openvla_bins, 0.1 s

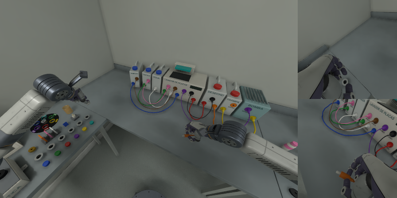R 213 207 542, -28 77 57, -14 -62 77, 0, tips 18 37 105, 18 59 108, 6 45 63, -10 43 56, -22 42 51. L -340 10 552, 22 57 79, 67 51 -55, 13, tips 17 -28 107, 17 -67 108, 7 -44 74, -10 -40 66, -21 -39 60. Base. Head 0 43. Camera 580, 0 -73 -68

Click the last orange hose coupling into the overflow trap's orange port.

135 124 128 126 139 137 0 128 128 128 128 128 128 128 128 128 128 128 128 128 128 128 128 128 128 128 128 128 35 128 128 128 128 128 128 128 128 128 128 128 128 128 128 128 128 128 128 128 128
